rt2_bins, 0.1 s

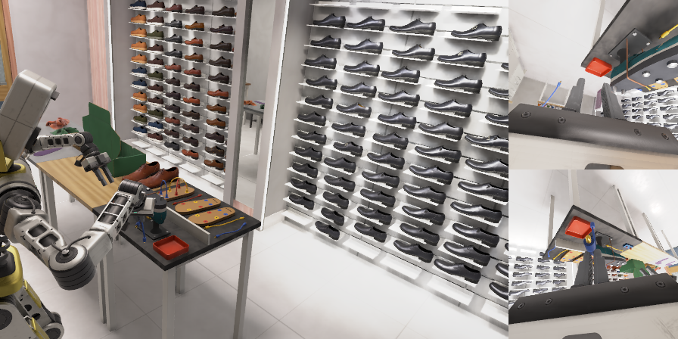R 395 -206 292, 31 54 -78, -87 50 0, 5. L 397 205 265, 31 -53 -79, 87 50 0, 29. Base. Camera 13 -1331 944, 57 74 -36, 81 -57 10

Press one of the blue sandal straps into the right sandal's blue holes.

0 128 128 128 128 128 128 255 128 128 128 128 128 128 188 128 128 127
